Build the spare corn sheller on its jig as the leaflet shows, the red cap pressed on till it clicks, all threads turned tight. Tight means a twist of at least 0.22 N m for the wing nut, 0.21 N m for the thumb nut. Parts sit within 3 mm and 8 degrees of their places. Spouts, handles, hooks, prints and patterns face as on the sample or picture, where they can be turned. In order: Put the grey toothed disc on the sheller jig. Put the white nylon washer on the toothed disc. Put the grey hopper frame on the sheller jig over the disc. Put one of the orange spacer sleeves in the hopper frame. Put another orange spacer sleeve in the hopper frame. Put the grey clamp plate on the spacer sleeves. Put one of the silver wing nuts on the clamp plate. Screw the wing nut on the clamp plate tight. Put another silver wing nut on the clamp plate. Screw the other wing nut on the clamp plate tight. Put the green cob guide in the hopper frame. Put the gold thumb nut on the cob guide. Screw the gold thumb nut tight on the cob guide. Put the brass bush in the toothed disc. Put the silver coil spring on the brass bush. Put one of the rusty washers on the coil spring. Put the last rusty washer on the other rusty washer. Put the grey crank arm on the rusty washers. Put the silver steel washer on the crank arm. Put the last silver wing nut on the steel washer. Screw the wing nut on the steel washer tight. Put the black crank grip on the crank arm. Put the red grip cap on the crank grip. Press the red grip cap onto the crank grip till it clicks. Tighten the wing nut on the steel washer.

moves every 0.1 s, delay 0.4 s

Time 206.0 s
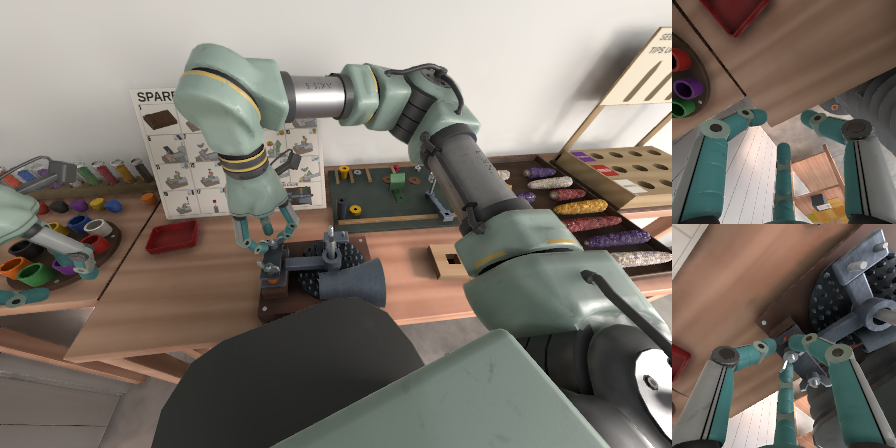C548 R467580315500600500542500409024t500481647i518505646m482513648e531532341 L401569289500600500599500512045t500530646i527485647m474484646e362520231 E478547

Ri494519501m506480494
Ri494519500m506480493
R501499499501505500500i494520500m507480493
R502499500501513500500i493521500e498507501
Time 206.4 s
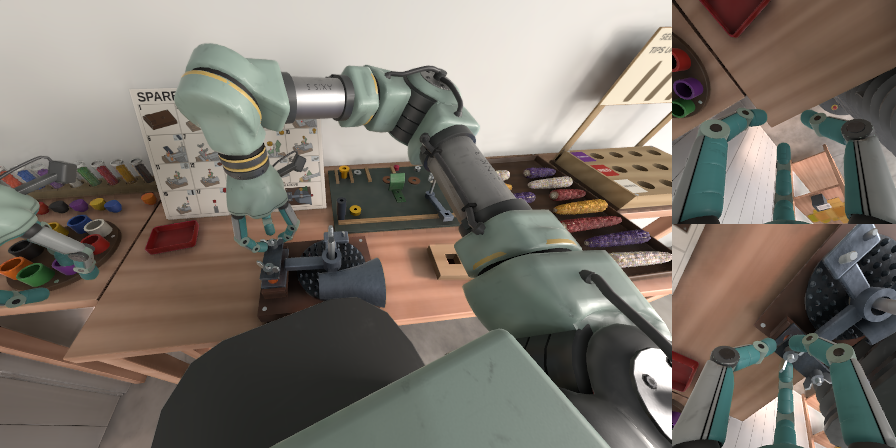C548 R467580315500600500534500406024t500481647i518505646m482513647e531533341 L401569289500600500599500512045t500530646i527485647m474484646e362520231 E478547

R502499500501518500500i493521500m507479492
R502499500500516501500i493522500m508479492
Ri493523500m508478492
R501499499m508478491
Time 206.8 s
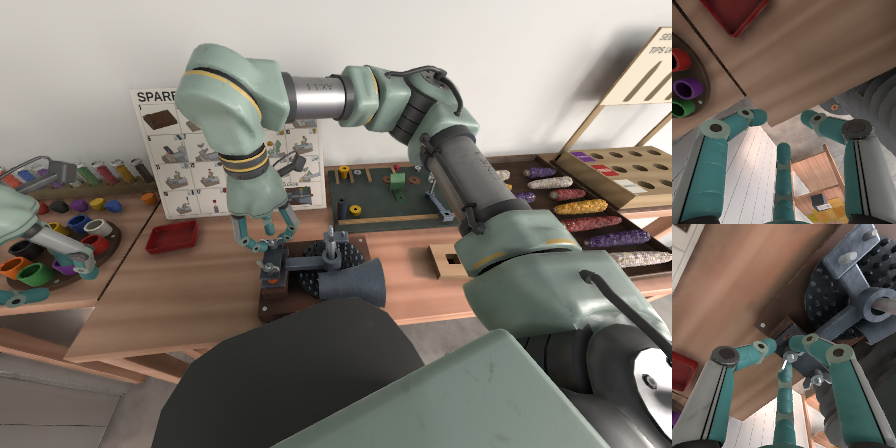C548 R467580315500600500533500406024t500481647i518505646m482512648e531533341 L401569289500600500599500512045t500530646i527485647m474484646e362520231 E478547

Ri492524499m509477490
Ri492525499
R501499499500501500500t500498500i494526499m508477490
R499499499500486500500t500492499i500530498m502480491
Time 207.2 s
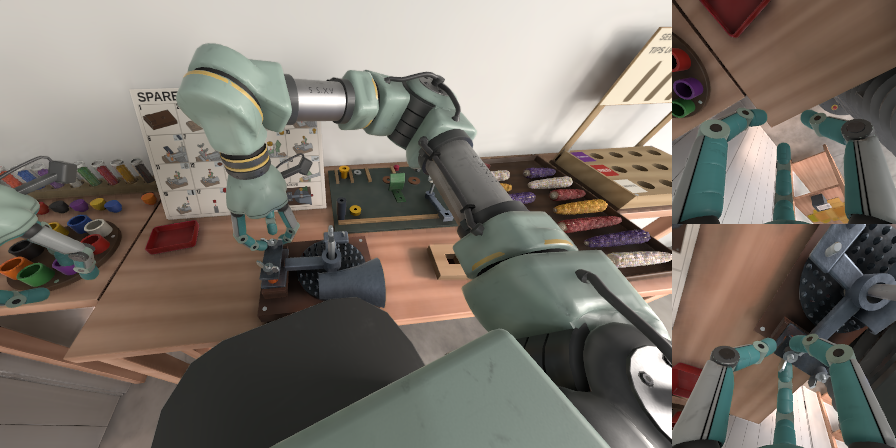C548 R468580315500600500520500402024t500481647i518506646m482512648e531535341 L401569289500600500599500512045t500530646i527485647m474484646e362520231 E478547

R498499498501468500500i501532498m501481491
R497498497501455500500i502532499m500481492
R498497496501453500500t500498500i503530499m499482493
R499495496500460500500i504526499m499485494
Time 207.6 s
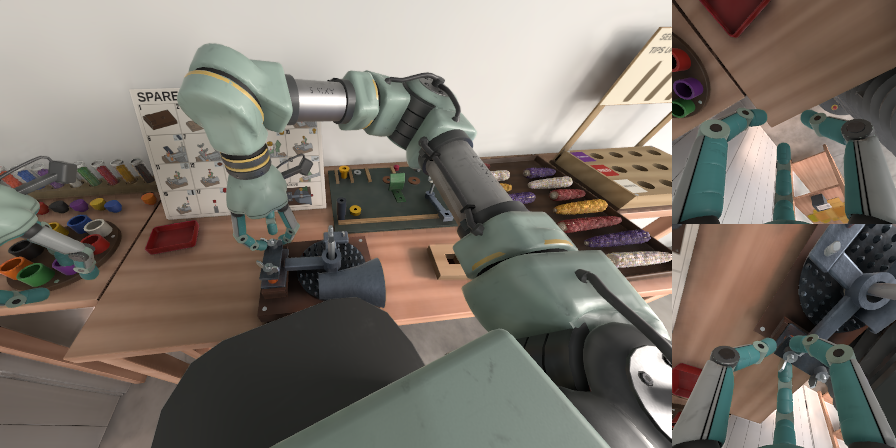C548 R468580315500600500519500402024t500481647i518506646m482512647e531535341 L401569289500600500599500512045t500530646i527485647m474484646e362520231 E478547

R500491496500469500500i503525499m499487495
R500485497500479500500i501510499m501495498
R500481499500485500500i501484503m500508504
R501484499i500479502m499516506
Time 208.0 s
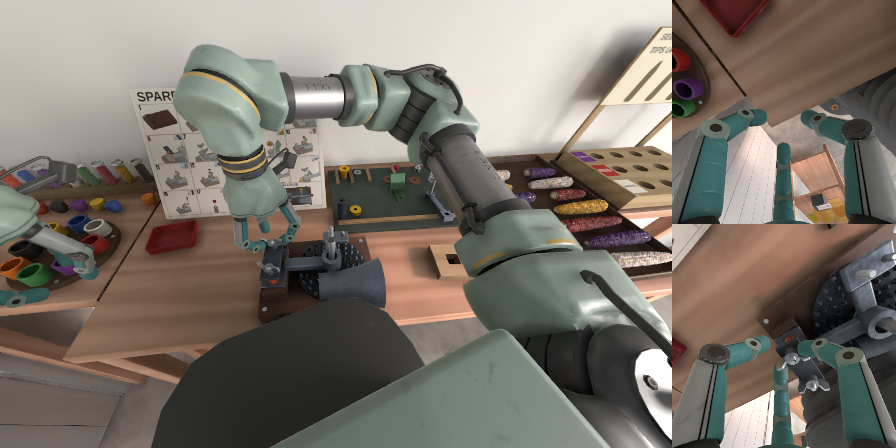C548 R467580315500600500552500414033t500474646i518517645m480507644e531531340 L401569289500600500599500512045t500530646i527485647m474484646e362520231 E478547

Ri499482501m498515505
R502496499500499500500i500489500m499510503
Ri501493500
hold
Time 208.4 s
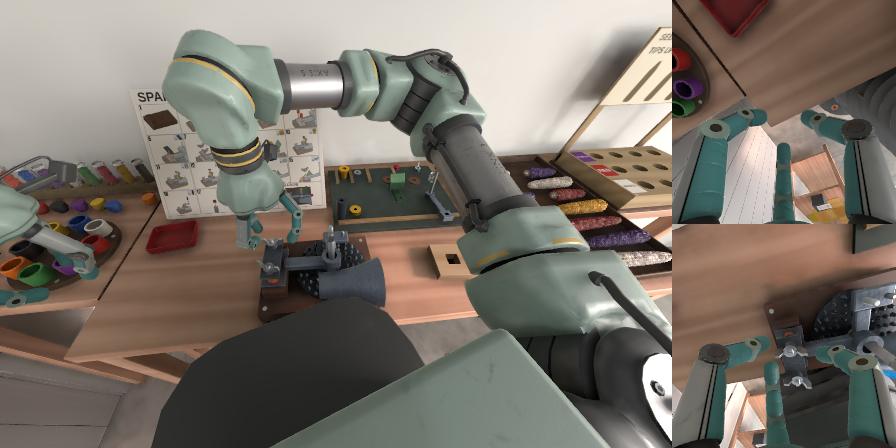C548 R466576314500600500579500439045t500473646i522535645m478497641e530527339 L401569289500600500599500512045t500530646i527485647m474484646e362520231 E478547

hold
R502490500500501500500t500494500i505503500m494504500
R505483503500505500500i505503500
R515482512500516501500
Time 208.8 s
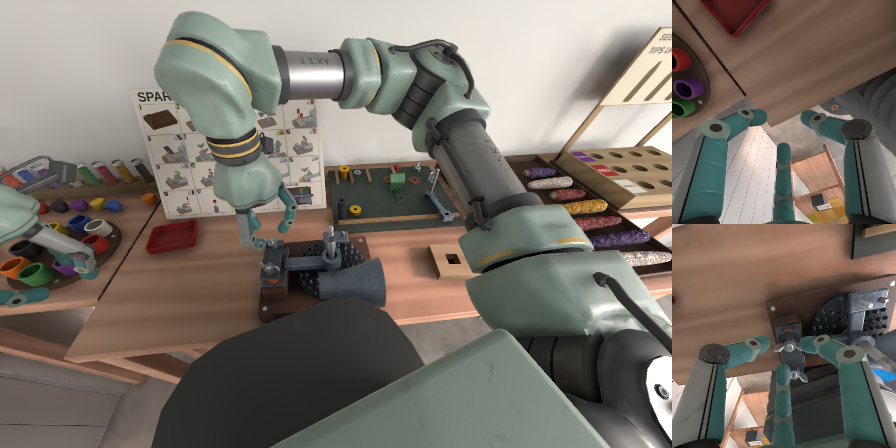C548 R466574314500600500582500442038t500473646i523515647m477512646e531525339 L401569289500600500599500512045t500530646i527485647m474484646e362520231 E478547

R527489522500529501500
R540498533500542500500
R548504540500551500500e551518508
R552508543500556500500e554521506
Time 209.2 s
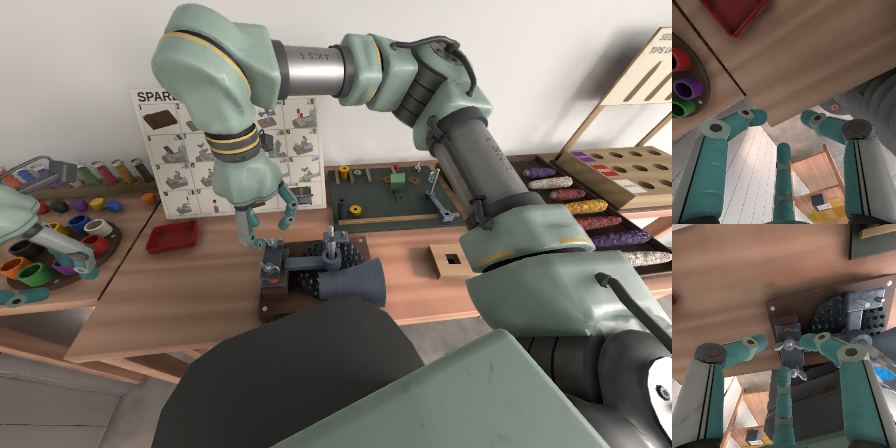C548 R466573314500600500581500442044t500470646i526515647m474515647e531523338 L401569289500600500599500512045t500530646i527485647m474484646e362520231 E478547

R552509543500557500500
R552510543500557500500
R552509543500557500500
R552510544501557500500
